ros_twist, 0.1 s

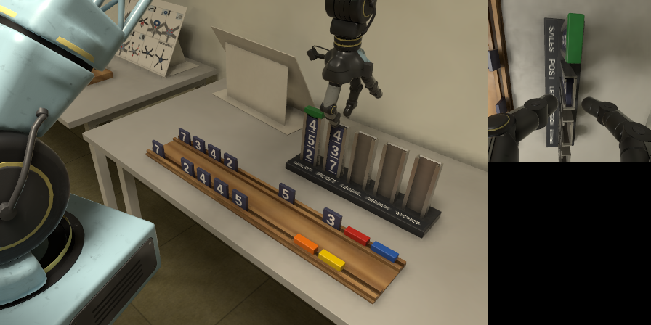R 805 -208 209, 12 -3 -99, 94 -31 12, 31, tips 0 -28 176, 30 124 158, 0 26 178, -30 121 160. Camera -118 -383 678, 74 36 -56, 43 -90 0

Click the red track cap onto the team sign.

twist: {linear: {x: -0.172, y: -0.034, z: 0.021}, angular: {x: 0.00, y: 0.00, z: 0.00}}
gripper: {position: 0.034}
thumb: {thumb_x: 0.000, thumb_y: 0.000, thumb_z: 0.000}
index: {index_x: 0.000, index_y: 0.000, index_z: 0.000}
middle: {middle_x: 0.000, middle_y: 0.000, middle_z: 0.000}
ring: {ring_x: 0.000, ring_y: 0.000, ring_z: 0.000}
